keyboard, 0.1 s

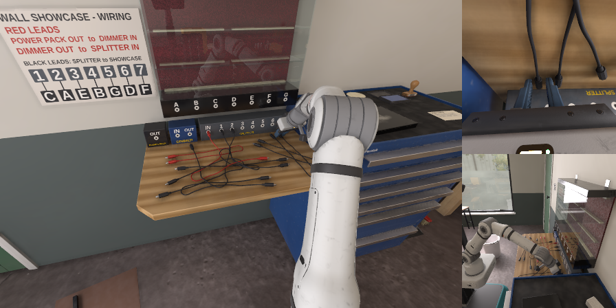R 219 464 787, -21 82 53, -93 0 -37, 23. Base. Camera 480, 0 59 81, 100 0 0

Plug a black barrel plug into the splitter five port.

> x23
